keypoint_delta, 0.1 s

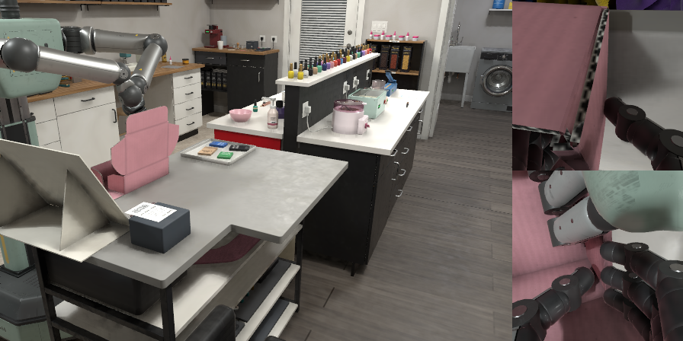R -359 500 1478, 27 94 23, 46 -33 83, 5, tips 0 -12 145, 23 11 146, 0 10 147, -23 11 147. L -385 561 1513, 36 86 -37, 57 12 81, 7, tips 0 13 144, 23 -13 143, 0 -11 146, -23 -11 147. Base. Camera 588, 0 36 93, 100 -1 0

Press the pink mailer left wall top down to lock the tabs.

R497522499498503485502502493t500501500i500488499m500501500r500500500 L500501499503500504498500496t500500500i500498501m500499500r500499500 B500500500
